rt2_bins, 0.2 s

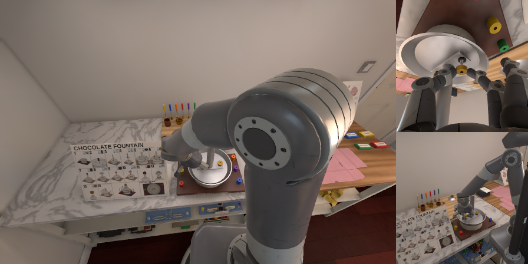R 448 176 135, 39 -30 -87, 62 79 1, 21, tips 0 -24 176, 30 94 177, 0 20 178, -30 94 176. Base. Camera 21 160 782, 70 3 -71, 4 -100 0

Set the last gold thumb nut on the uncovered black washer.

0 128 128 125 130 127 128 245 128 128 128 128 128 128 128 128 128 128 128 128 128 128 128
